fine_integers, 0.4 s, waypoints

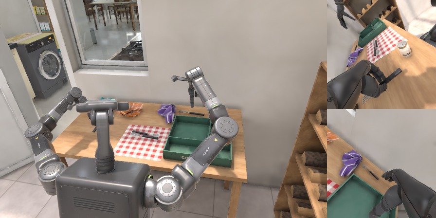R 701 -249 971, 0 0 -100, 100 0 0, 96, tips 15 -12 123, 21 106 124, 4 106 125, -13 107 122, -28 104 102. L 611 319 824, 0 0 -100, -4 100 0, 9, tips 15 -34 124, 21 -58 126, 4 -58 125, -12 -53 121, -28 -54 109. Base. Camera -382 -347 1605, 82 21 -53, 20 -98 -6
70124,-24893,97128,22232,22175,-35,9600,1498,-1207,12306,2109,10569,12422,398,10638,12530,-1252,10677,12160,-2813,10442,10219,61111,31928,82372,669,-31386,7,933,1529,-3380,12430,2072,-5843,12620,431,-5783,12493,-1246,-5333,12141,-2775,-5427,10948,0,0,0

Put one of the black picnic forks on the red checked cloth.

70113,-24878,97127,22231,22176,-34,9600,1492,-1200,12307,2112,10562,12425,393,10631,12533,-1256,10666,12164,-2815,10434,10224,61524,22591,84263,8167,-30328,31,0,1592,-4502,12072,2013,-5043,12381,450,-5470,12347,-1203,-5306,12159,-2767,-5458,10950,0,0,0
